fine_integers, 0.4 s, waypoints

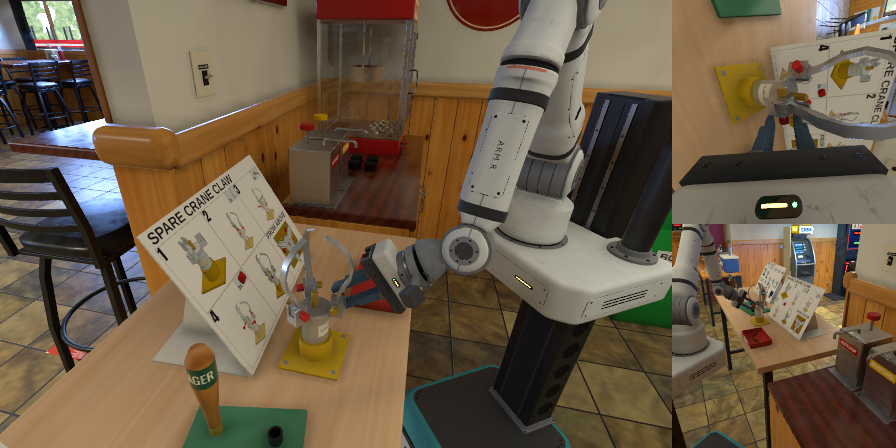R 573 99 1027, 68 -46 -57, 48 -31 82, 26. Base. Camera 751 558 1423, -29 -84 -46, -95 32 1
57313,9926,102703,19657,10541,5388,2566,0,0,0

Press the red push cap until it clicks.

55582,11046,103703,19680,10611,5346,2637,2,0,-4
